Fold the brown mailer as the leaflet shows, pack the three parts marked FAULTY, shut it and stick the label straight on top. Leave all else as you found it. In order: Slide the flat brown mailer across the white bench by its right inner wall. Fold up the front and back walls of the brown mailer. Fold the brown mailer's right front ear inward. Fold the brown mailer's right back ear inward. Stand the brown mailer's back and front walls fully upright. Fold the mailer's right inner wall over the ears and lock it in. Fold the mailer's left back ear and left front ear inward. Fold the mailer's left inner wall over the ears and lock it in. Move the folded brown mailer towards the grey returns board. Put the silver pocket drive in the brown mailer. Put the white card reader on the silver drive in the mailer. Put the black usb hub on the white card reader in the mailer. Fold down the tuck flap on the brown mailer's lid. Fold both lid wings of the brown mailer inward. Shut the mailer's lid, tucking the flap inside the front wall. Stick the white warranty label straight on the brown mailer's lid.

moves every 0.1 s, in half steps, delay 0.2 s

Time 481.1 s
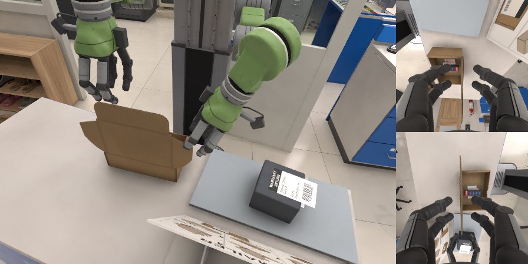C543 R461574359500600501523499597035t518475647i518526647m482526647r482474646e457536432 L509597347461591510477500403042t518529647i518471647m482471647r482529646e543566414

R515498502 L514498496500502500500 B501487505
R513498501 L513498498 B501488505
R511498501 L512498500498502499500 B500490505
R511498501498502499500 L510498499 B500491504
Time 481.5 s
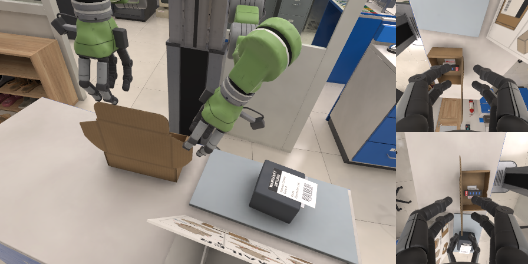C543 R461574359500600501523499597035t518475647i518526647m482526647r482474646e454536431 L509597347460591510477501403042t518529647i518471647m482471647r482529646e540565414

R510498503 L509498500500502500500 B500493503
R507498504500502500500 L506498501 B501494503
R504498502 L504498500 B500496502
hold
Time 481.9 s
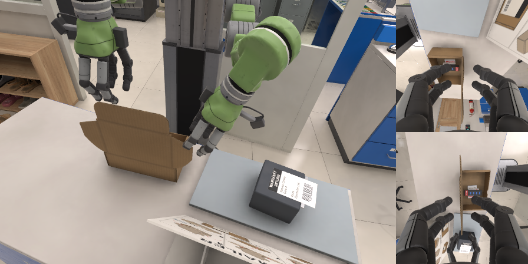C543 R461574359500600501524499597035t518475647i518526647m482526647r482474646e452537431 L509597348460591510476500403042t518529647i518471647m482471647r482529646e538564415

R501500503 B500499500
hold
hold
hold
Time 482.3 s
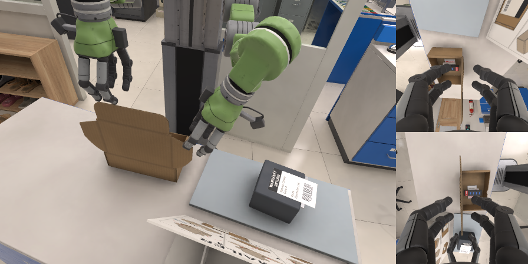C543 R461574359500600501524499597035t518475647i518526647m482526647r482474646e451537431 L509597347460591510476500403042t518529647i518471647m482471647r482529646e537564415

R498522504t500501500i500499500m500499500r500501500
R497544505t500505500i500495500m500495500r500505500e498526504
R497558505501502498500e497528505
R496552503t500505500i500495500m500495500r500505500e498522504
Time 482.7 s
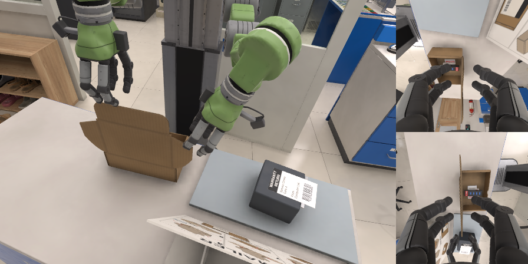C543 R461579359500600501524499597032t518476647i518524647m482524647r482476646e451540432 L509597347460591510477500403042t518529647i518471647m482471647r482529646e537564415

R498534504t500505500i500495500m500495500r500505500
R498510504t500505500i500495500m500495500r500505500
Rt500505500i500495500m500495500r500505500
Rt500505500i500495500m500495500r500505500
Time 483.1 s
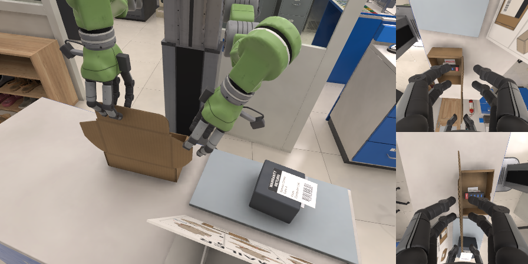C543 R461586359501600501525499597018t518484647i518517647m482517647r482483646e451543433 L509597347460591510476500403042t518529647i518471647m482471647r482529646e537564415

Rt500505500i500495500m500495500r500505500
Rt500505500i500495500m500495500r500505500
Rt500505500i500494500m500495500r500505500
Rt500505500i500494500m500495500r500505500
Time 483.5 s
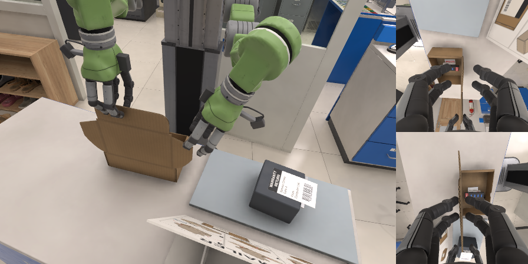C543 R461586359501600501525499597006t518490647i518512647m482512647r482488647e451543433 L509597347460591510477500403042t518529647i518471647m482471647r482529646e537564415

Rt500505500i500494500m500495500r500505500
Rt500501500i500499500m500494500r500505500
Rt500504498i500494497m500494498r500504498
Rt500511494i500485492m500486492r500512493
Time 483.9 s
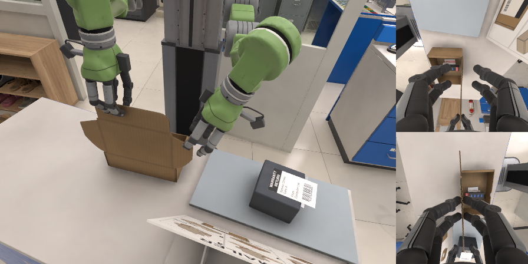C543 R461586359501600501525499597001t518492648i518509648m482508648r482492647e451543433 L509597347460591510477500403042t518529647i518471647m482471647r482529646e537564415

Rt500516491i500478487m500479487r500520488
Rt500517491i500477487m500478487r500521488
Ri500478488r500520489
hold
R497496505
hold
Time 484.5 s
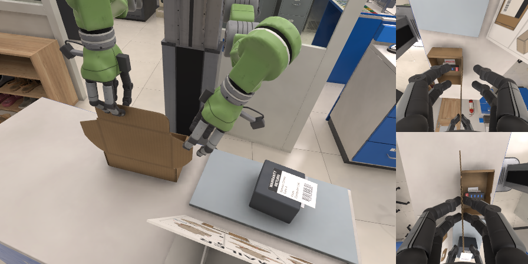C543 R461586359501600501525499597000t518494646i518507646m482507646r482494646e451543433 L509597347460591510476500403042t518529647i518471647m482471647r482529646e537564415

R498496504
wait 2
R498498504500500500500
R499498506492500502500
R501500510477500505500
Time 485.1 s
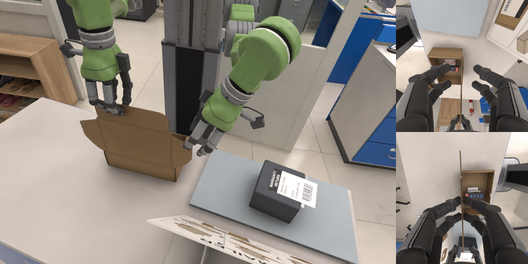C543 R461586359501600501525499597000t518494646i518507646m482507646r482494646e451543433 L509597347460591510477500403042t518529647i518471647m482471647r482529646e537564415

R502502513465500510500
R503502515460500510500
R502502517460500510500
R503504515460500510500
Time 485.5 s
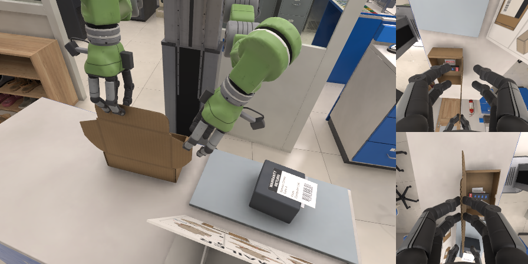C543 R461586360496599484524517596000t518494646i518507646m482507646r482494646e452553444 L509597347460591510476500403042t518529647i518471647m482471647r482529646e537564415

R502508513460500510500
R503510515460500510500m500480490
R502514517460500510500i500480490
R502516517460500510500
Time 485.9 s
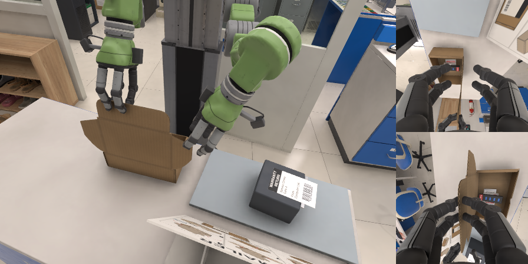C543 R461587362489589456522545587000t518493647i518506645m482506645r482493646e451566459 L509597348460591510476500403042t518529647i518471647m482471647r482529646e537564415

R503520515462500511500
R501524514462500511500
R502528513460500510500i500481491m500482491r500523488
R501532510460502510500
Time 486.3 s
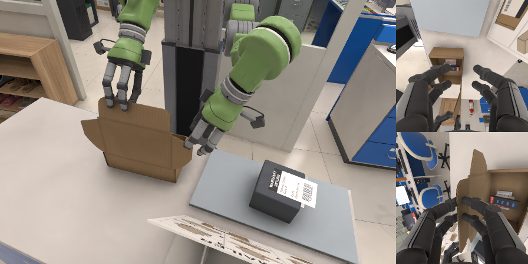C543 R462588365482570430517572568000t518492647i518506645m482505645r482491646e449576474 L509597348460591510476500403042t518529647i518471647m482471647r482529646e537564414

R500536509462502511500
R500538509463500509500
R499540506463500509500t500519490i500483492m500484492r500524487
R500540504462500511500
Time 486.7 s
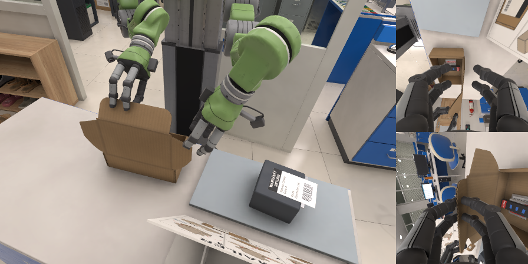C543 R462591367478546414512589544000t518492647i518505645m482505645r482492646e444583487 L509597348460591510476500403042t518529647i518471647m482471647r482529646e537564414

R498540504462500511500
R499542502462500511500
R496544498462500511500
R497546494462500511500i500481490m500482491r500522489
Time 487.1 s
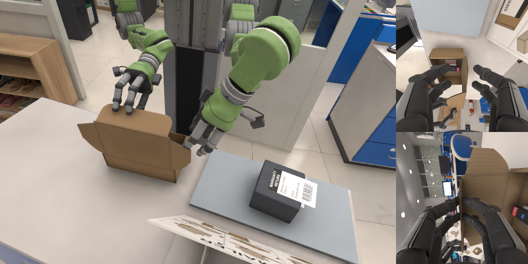C543 R462597367476518405505598517000t518493647i518506646m482506646r482493646e440588494 L509597347460591510477500403042t518529647i518471647m482471647r482529646e537564414

R497540494470500509500
R497526496485500503500i500480489m500481490r500521489
hold
Ri500479489m500479489
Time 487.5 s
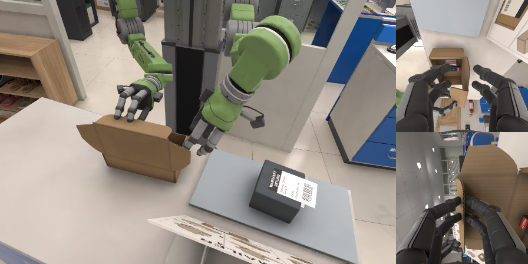C543 R462602366476496403500600496000t518493646i518507647m482507647r482494645e440592493 L509597347460591510477500403042t518529647i518471647m482471647r482529646e537564414

R498500504510502499500
R500486509525502496500
R500474509537500491500
R500470509543500489500
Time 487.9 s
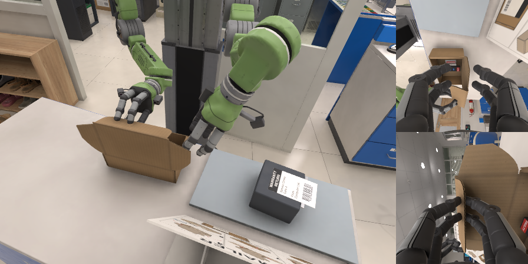C543 R462601366475500403500600500000t518494646i518507647m482507647r482494645e440591494 L509597347460591510477500403042t518529647i518471647m482471647r482529646e537564414

R499470506542500491500
R501472503540500490500
R500472500540500490500
R500474496540500490500
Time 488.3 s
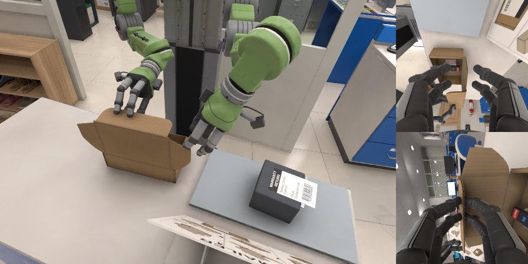C543 R462595368476532408508595531000t518494646i518507647m482507647r482494645e441586492 L509597347460591510476500403042t518529647i518471647m482471647r482529646e537564414

R499474493540500490500
R498474492540500490500i500478488m500479488r500519490
R498478495530500491500
R499486497514500496500
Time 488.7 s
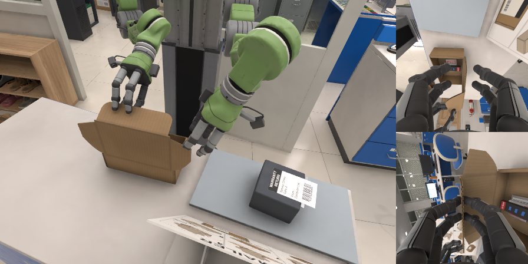C543 R462592367479556420514583554000t518494646i518507647m482507647r482494645e446581482 L509597347460591510477500403042t518529647i518471647m482471647r482529646e537564414

hold
R498496504500500500500
hold
hold
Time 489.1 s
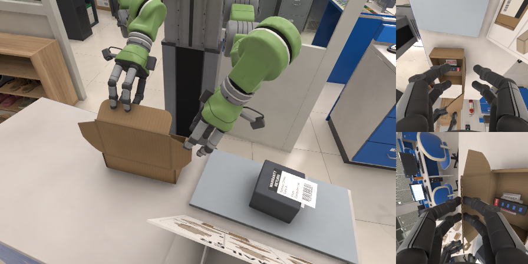C543 R462590366481564426516577562000t518494646i518507647m482507646r482494645e447579479 L509597347460591510476500403042t518529647i518471647m482471647r482529646e537564415

hold
Rt500509496i500489495m500489495r500510495
Rt500501500i500499500m500499500r500501500
R500498504t500499500i500501500m500501500r500499500
Rt500499500i500501500m500501500r500499500
Rt500498499i500501499m500501499r500498499
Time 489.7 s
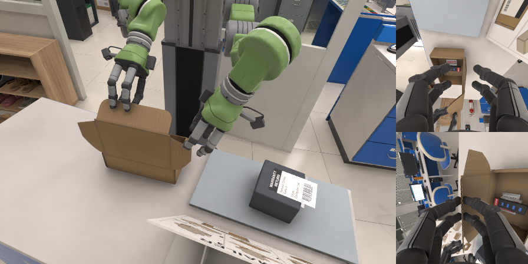C543 R462590366481564426516577562000t518492647i518509647m482509647r482492646e447579479 L509597347460591510477500403042t518529647i518471647m482471647r482529646e537564415

Rt500498499i500502499m500502499r500498499
Rt500492500i500509499m500508500r500492500
Rt500487500i500514500m500513500r500486501
Rt500483500i500517500m500517500r500482501
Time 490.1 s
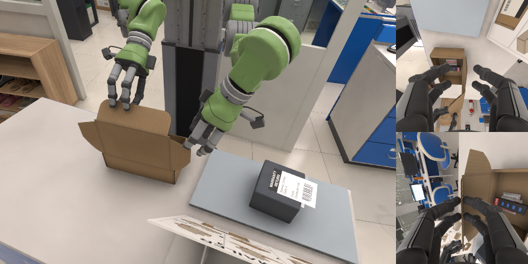C543 R462590366481564426516577562004t518490646i518510646m482510646r482490645e447579479 L509597347460591510477500403042t518529647i518471647m482471647r482529646e537564415

Rm500513500
hold
hold
hold
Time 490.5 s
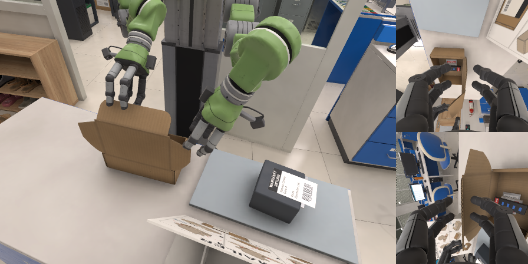C543 R462590366481564426516577562039t518472646i518527646m482527646r482473646e447579479 L509597347460591510477500403042t518529647i518471647m482471647r482529646e537564415

hold
R500498504
hold
R503488515
R507468536
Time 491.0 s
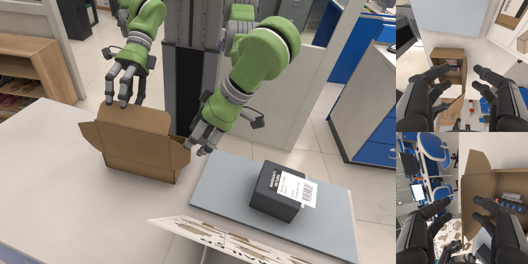C543 R462590367481564426516577562041t518472646i518529646m482529646r482471646e447579479 L509597347460591510477500403042t518529647i518471647m482471647r482529646e537564415

R489462553507500495500
R451470560521498487500
R418480558530498478500e489468519 Le499502497
R401488551535498474500
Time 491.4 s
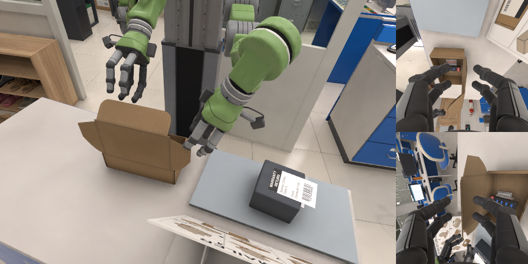C543 R457583377486572432520569569041t518472646i518529646m482529646r482471646e445577484 L509597347460591510476500403042t518529647i518471647m482471647r482529646e537564415

R406500533539496471500
R424512509541494472500
R442520481539492471500
R455528461537492470500
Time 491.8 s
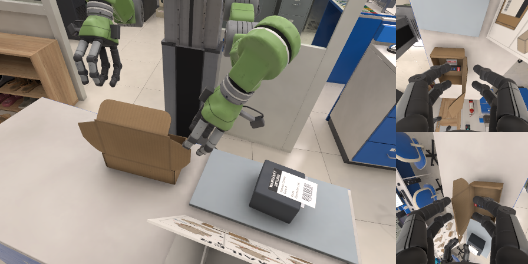C543 R440585382505588454529543585041t518472646i518529646m482529646r482471646e444570480 L509597348460591510477500403042t518529647i518471647m482471647r482529646e537564414

R464532450537490470500
R467534448537490470500
R468538446535490469500
R470540447535492469500
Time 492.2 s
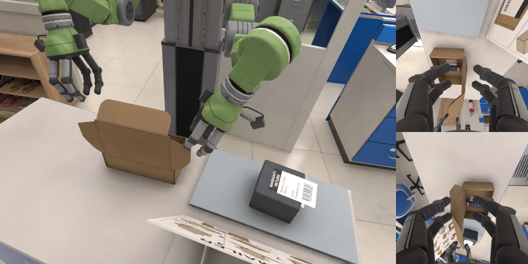C543 R433592372528594480528512595041t518471646i518529646m482529646r482471646e437561458 L509597347460591510477500403042t518529647i518471647m482471647r482529646e537564414

R477530460527494476500
R487514482513496489500
R498504499
hold
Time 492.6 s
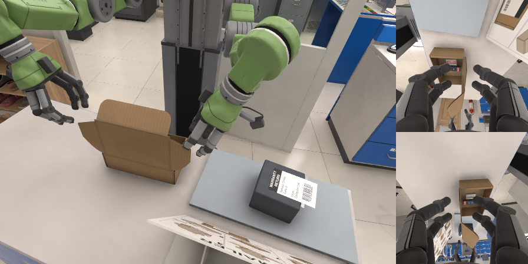C543 R429597365542591497524493597041t518471646i518529646m482529646r482471646e428553440 L508597347461591510477500403042t518529647i518471647m482471647r482529646e537564415

R503498506499502502500
hold
hold
R510524499492500502500 L484520496500502500500e492502498
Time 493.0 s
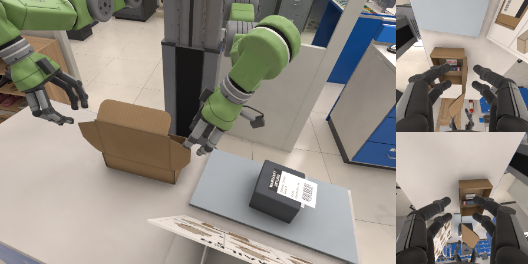C543 R430597366541591496525493597041t518471646i518529646m482529646r482471646e428553440 L509597348460591510477500403042t518529647i518471647m482471647r482529646e537564415

R519544499486502504500 L472540493498504499500
R522552501489502503500 L471550498
R522546498 L477544505
R522546498 L481546510
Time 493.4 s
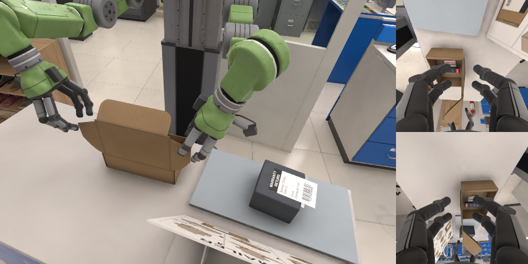C543 R433604365539592490526500597041t518471646i518529646m482529646r482471646e431560444 L504604346461592510475500403042t518529647i518471647m482471647r482529646e536567414

R520544497 L482542508
R512526500 L488526505
R506508501
hold
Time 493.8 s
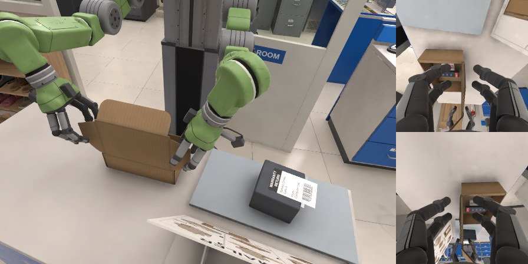C543 R436613364539592490526500597041t518471646i518529646m482529646r482471646e432564445 L501612347461592510475500403042t518529647i518471647m482471647r482529646e534571416

hold
hold
L501500503
R499500502
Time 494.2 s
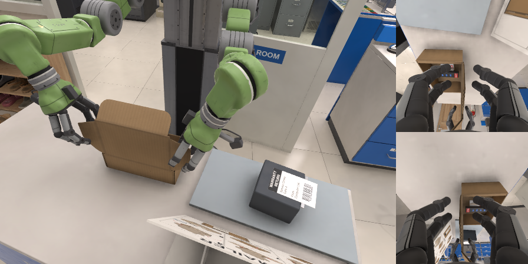C543 R437613364539592490526500597041t518471646i518529646m482529646r482471646e433565445 L501612347461592510475500403042t518529647i518471647m482471647r482529646e534571416

R499502502
hold
hold
hold
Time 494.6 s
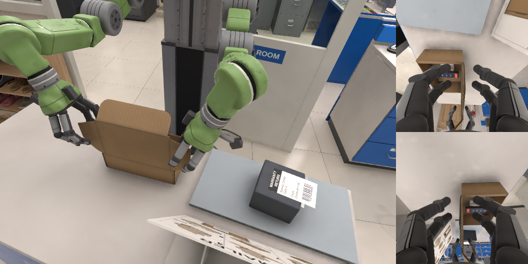C543 R436613364539592490526500597041t518471646i518529646m482529646r482471646e433565445 L501613347461592510475500403042t518529647i518471647m482471647r482529646e534572416

Rt500504500i500495500m500495500r500505500 Lt500495500i500506500m500505500r500495500
hold
Rt500504500r500505500 L502498501t500495500i500506500m500505500r500495500
Rt500504500i500495500m500495500r500505500 Lt500495500i500506500m500505500r500495500
Rt500504500r500505500 Lt500495500i500506500m500505500r500495500
Rt500504500i500496500m500496500r500505500 Lt500495500i500506500m500505500r500495500
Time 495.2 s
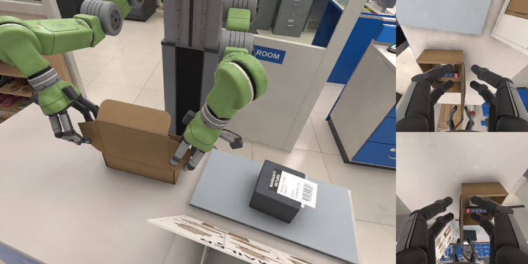C543 R436613364539592490526500597031t518477646i518523646m482524646r482477646e433565445 L501612347461592510475500403028t518522647i518478647m482477647r482523646e534571416

Rt500504500i500496500m500496500r500505500 Lt500495500i500506500m500505500r500495500
Rt500504500i500496500m500496500r500505500 Lt500495500i500506500m500505500r500495500
Rt500504500i500496500m500496500r500505500 Lt500495500i500506500m500505500r500495500
Rt500504500i500496500m500496500r500505500 Lt500495500i500506500m500505500r500495500
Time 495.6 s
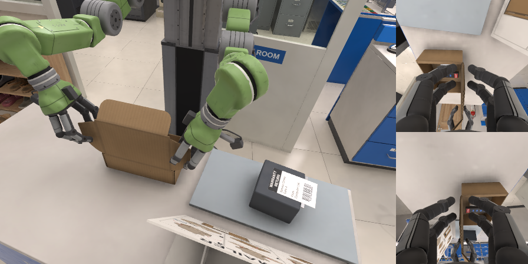C543 R436613364539592490526500597022t518481646i518519646m482519646r482482646e433565445 L501612347461592510475500403016t518517647i518484647m482482647r482518646e534571416

Rt500504500i500496500m500496500r500505500 Lt500495500i500506500m500505500r500495500
Rt500504500i500496500m500496500r500505500 Lt500495500i500506500m500505500r500495500
Rt500504500i500495500m500495500r500505500 Lt500495500i500506500m500505500r500495500
Rt500504500i500495500m500495500r500505500 Lt500499500m500505500r500495500
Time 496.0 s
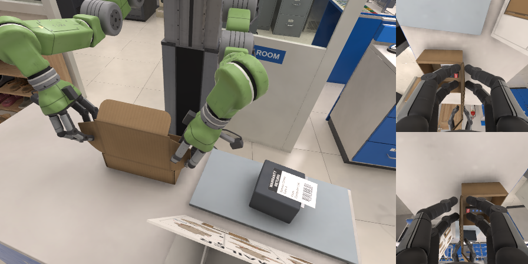C543 R436613364539592490526500597011t518487646i518514646m482514646r482489647e433565445 L501612347461592510475500403002t518510647i518492647m482488647r482511647e534571416

Rt500504500i500495500m500495500r500505500 Lt500501500i500501499m500505500r500495500
Rt500504500i500495500m500495500r500502500 Lt500495498i500509496m500505498r500494498
Rt500504500i500495500m500495500r500500499 Lt500485493i500520489m500516491r500483491
Rt501500500i500498499m500498499r500503499 Lt500478488i500530482m500527483r500473483
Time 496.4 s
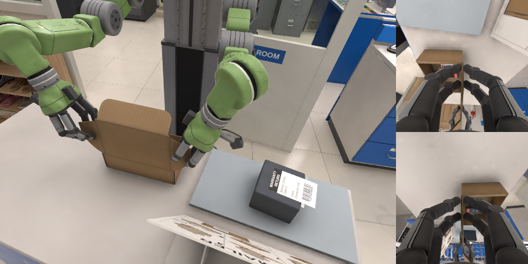C543 R436613364539592490526500597001t518492646i518509647m482509647r482492647e433565445 L501612347461592510475500403000t518509647i518493647m482492647r482508647e534571416

Rt500508496i500487493m500487493r500515493 Lt500477487i500533479m500529481r500470481
Rt500516491i500476486m500476486r500527486
Rt500521487i500470481m500470481r500532479 Lm500528482
Rt500520488i500471482r500531480
